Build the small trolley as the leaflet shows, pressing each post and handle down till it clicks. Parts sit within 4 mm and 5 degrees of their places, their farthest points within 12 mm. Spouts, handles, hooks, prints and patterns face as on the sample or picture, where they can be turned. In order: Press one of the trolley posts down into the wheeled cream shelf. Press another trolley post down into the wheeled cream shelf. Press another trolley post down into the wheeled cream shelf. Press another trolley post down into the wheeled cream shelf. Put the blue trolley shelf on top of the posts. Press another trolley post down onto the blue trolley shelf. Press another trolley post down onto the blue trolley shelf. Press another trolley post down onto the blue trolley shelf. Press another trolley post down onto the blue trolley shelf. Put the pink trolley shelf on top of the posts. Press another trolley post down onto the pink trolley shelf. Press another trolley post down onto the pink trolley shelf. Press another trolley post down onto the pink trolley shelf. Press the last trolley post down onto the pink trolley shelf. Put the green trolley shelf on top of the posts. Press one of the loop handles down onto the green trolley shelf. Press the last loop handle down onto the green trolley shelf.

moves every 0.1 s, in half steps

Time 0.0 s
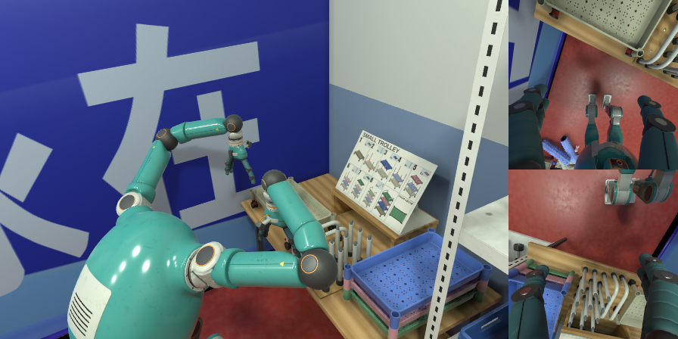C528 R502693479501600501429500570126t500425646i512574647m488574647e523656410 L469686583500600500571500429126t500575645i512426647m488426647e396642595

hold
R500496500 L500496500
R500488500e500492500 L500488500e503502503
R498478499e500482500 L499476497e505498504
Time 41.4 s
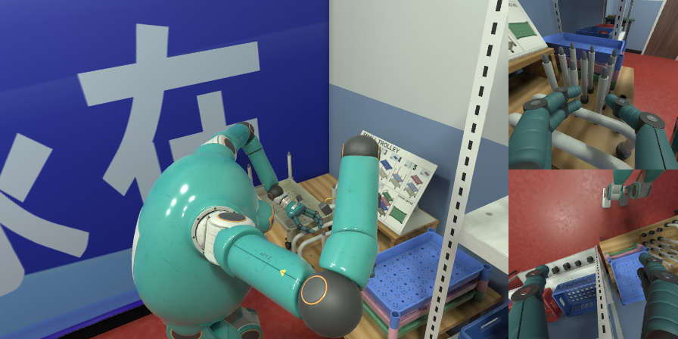C528 R545639409501600500487500599126t500425646i512574647m488574647e518609345 L540735544563534430426500433034t500526646i512475647m488475646e475647606

L503536460
L506528479
L506516491
hold
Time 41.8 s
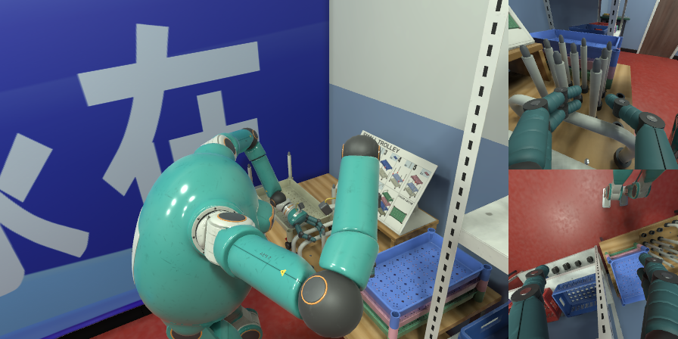C528 R545639409501600500487500599126t500425646i512574647m488574647e518609345 L541740540561534428424500435034t500526646i512475647m488475646e478653603

hold
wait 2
L507500488499502502500
L514500475
L518500471
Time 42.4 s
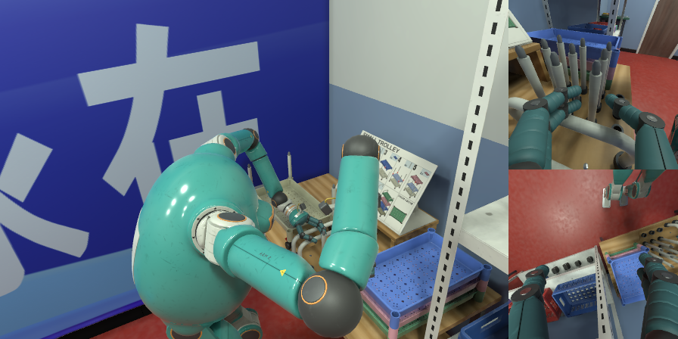C528 R545639409501600500487500599126t500425646i512574647m488574647e518609345 L542740538560534428423500436034t500526646i512475647m488475646e479654603

L518500475t500495500i500505500m500503500e516506493
L513500484t500488500i500512500m500511500
L507500492m500511500
Lt500494500i500506500m500505500
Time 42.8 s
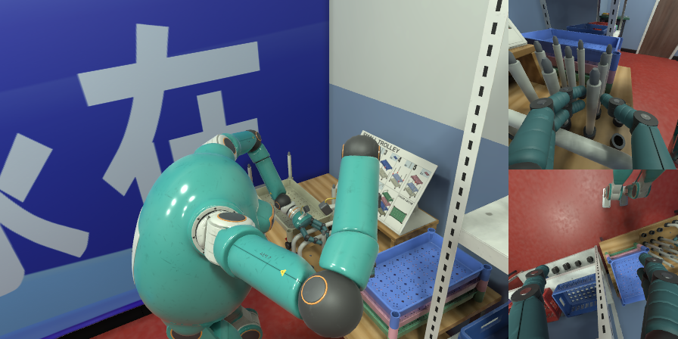C528 R545640409501600500487500599126t500425646i512574647m488574647e518609345 L545740534560534428423499436017t500517646i512484647m488483646e481655602

Lt500499500i500501500m500504500
Lt500495498i500504498m500502499
Lt500490496i500507497m500505498
Lt500487494i500510496m500507497
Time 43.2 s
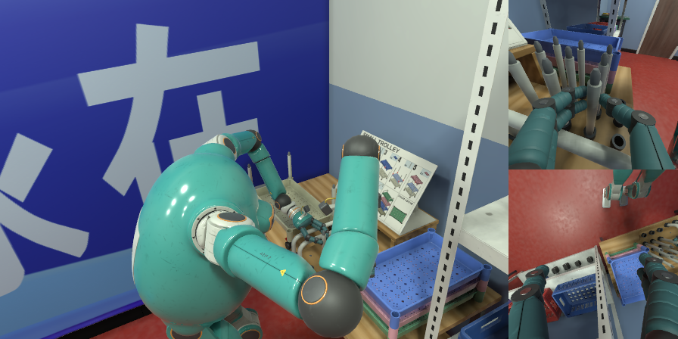C528 R545640409501600500487500599126t500425646i512574647m488574647e518609345 L545740534560534428423500436014t500516646i512485647m488485646e481655602

Lt500488495
Lm500508497
hold
L500498500
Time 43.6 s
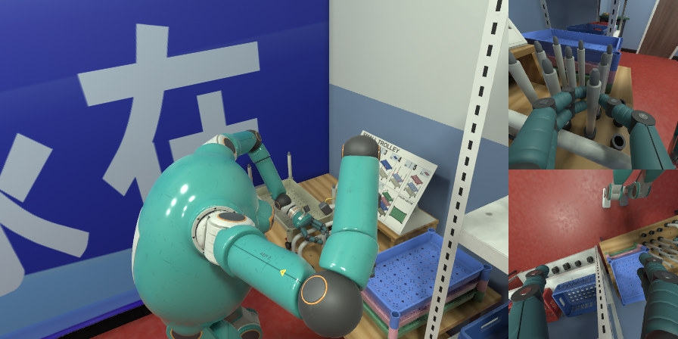C528 R545640409501600500487500599126t500425646i512574647m488574647e518609345 L545740534560534428423500436012t500515645i512485646m488485646e481655602

L498484499
L498466499
L500446500
L497430501
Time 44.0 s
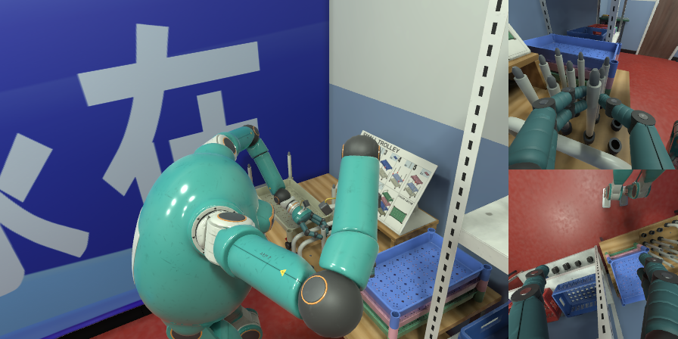C528 R545639409501600500487500599126t500425646i512574647m488574647e518609345 L545731534560534428423500436012t500515645i512485646m488485646e480650604

L493418502498500499500
L486412503496498499500
L476410508495498496500
L463412518495498496500
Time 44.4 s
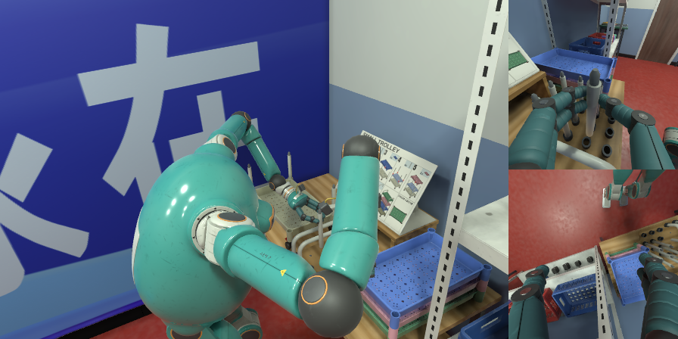C528 R545640409501600500487500599126t500425646i512574647m488574647e518609345 L541712535562532428424500435012t500515645i512485646m488485646e472635607

L449428536497496497500
L440448554499494497500
L435474567500492500500
L435492573502492501500
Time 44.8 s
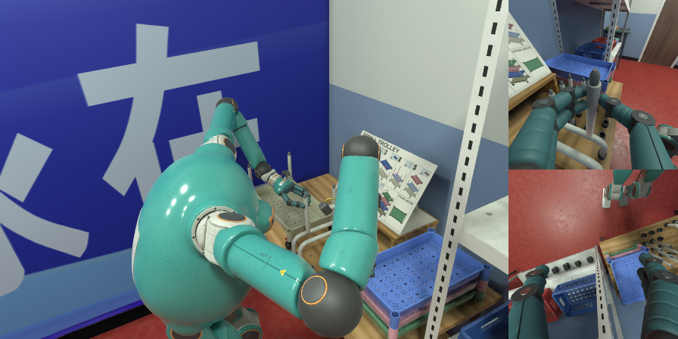C528 R545640409501600500487500599126t500425646i512574647m488574647e518609345 L528702548566531431428500431012t500515645i512485646m488485646e461620608

L434506575504492501500
L434512575503492503500
L441520563501494503500
L450528545499496502500
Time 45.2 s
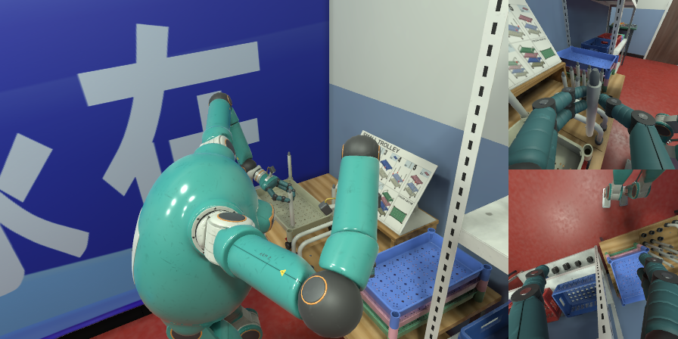C528 R545640409501600500487500599126t500425646i512574647m488574647e518609345 L515706562568534435431500427012t500515645i512485646m488485646e455613607

L471532525
L489530511
L497520501
hold
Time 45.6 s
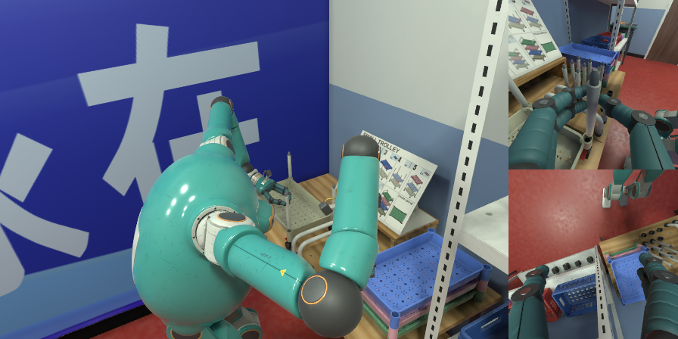C528 R545640409501600500487500599126t500425646i512574647m488574647e518609345 L512711564569534435432499427012t500515645i512485646m488485646e456618608

L500500500502498501500
hold
hold
L502508505502500501500
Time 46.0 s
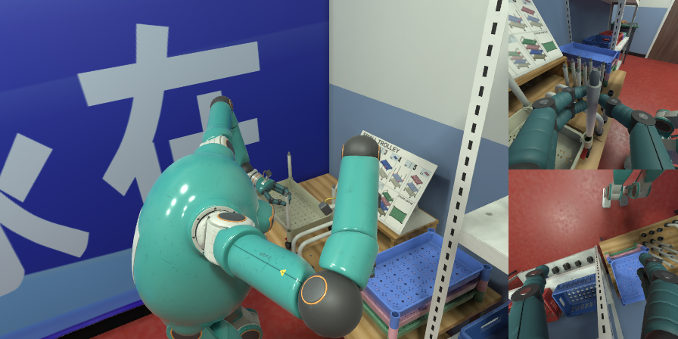C528 R545639409501600500487500599126t500425646i512574647m488574647e518609345 L512711565569534436432500426012t500515645i512485646m488485646e456617608

L503514510503500503500
L502518505
L503520499
L503522497
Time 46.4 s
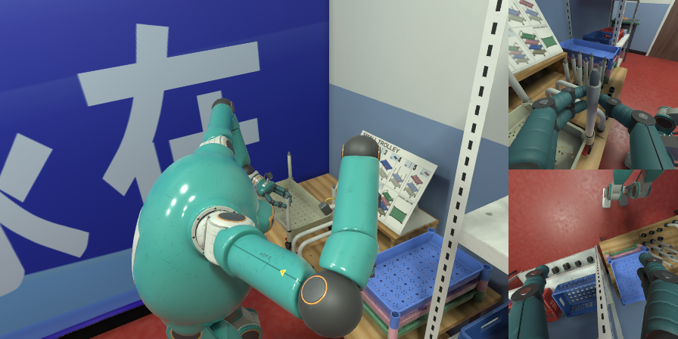C528 R545640409501600500487500599126t500425646i512574647m488574647e518609345 L512715565569536437432500426012t500515645i512485646m488485646e457620608

L503524499
L502526501
L500524500e514522503
L500514500
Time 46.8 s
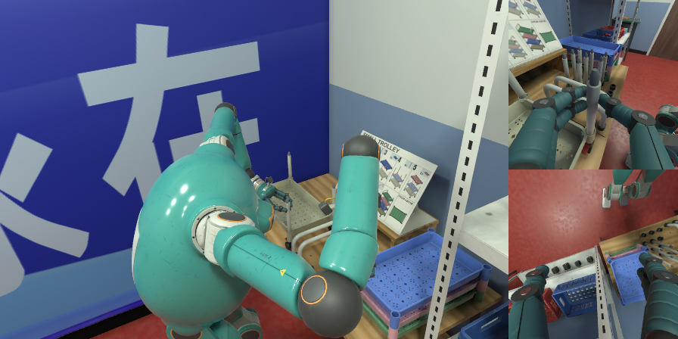C528 R545639409501600500487500599126t500425646i512574647m488574647e518609345 L513720565569536437432500427012t500515645i512485646m488485646e459625609

hold
L498502499
hold
L500502500t500485494i500513495m500511496
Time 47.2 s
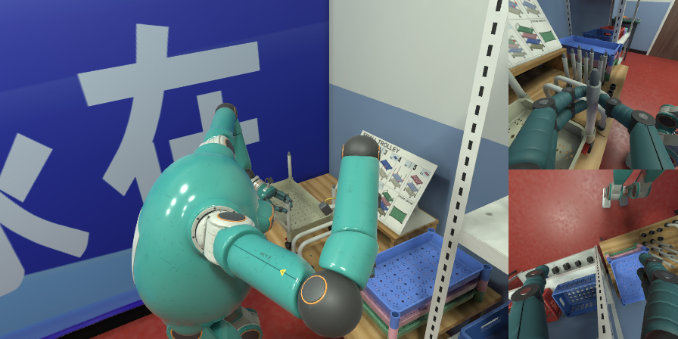C528 R545640409501600500487500599126t500425646i512574647m488574647e518609345 L513720565569536437432500426012t500515645i512485646m488485646e459625609

L500508500t500473486i500523490m500521491
L499514502t500463474i500532482m500530483
L497518501501500503500t500463474i500533482m500531483
L496518500502500505500t500463474
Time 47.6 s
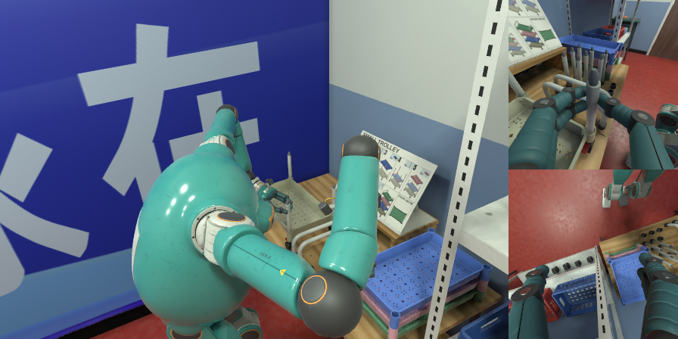C528 R545639409501600500487500599126t500425646i512574647m488574647e518609345 L513722565569536437432500426010t500513644i512486646m488486645e460627609

L495518502
L495516502t500463474i500532482m500530484
hold
hold
R510514508503506499500t500504500i500496500m500496500 L497508503499500502500t500471482i500525488m500523489
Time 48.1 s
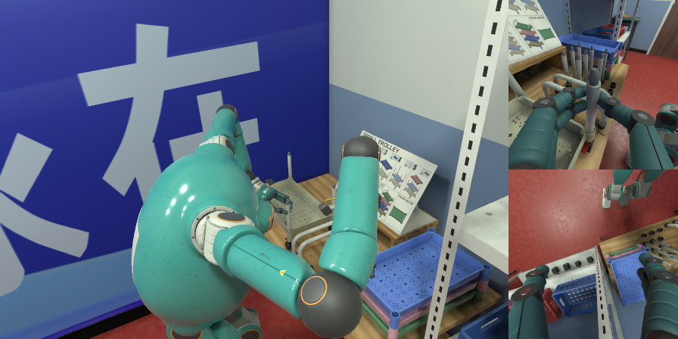C528 R545640409501600500487500599126t500425646i512574647m488574647e518609345 L513722565568537437432500427010t500513644i512486646m488486645e460627609

R519530516507514498500t500512500i500488500m500488500 L499502504500500500500t500489495i500509497m500508497
R528546522511520500500 L501502503t500501500i500499500m500499500
R531552525513524499500t500510499i500490499m500490499 L499502502500500500500t500502500i500498500m500498500
R535558527514528497500t500507500i500489500m500489500 Lt500502500i500497500m500497500
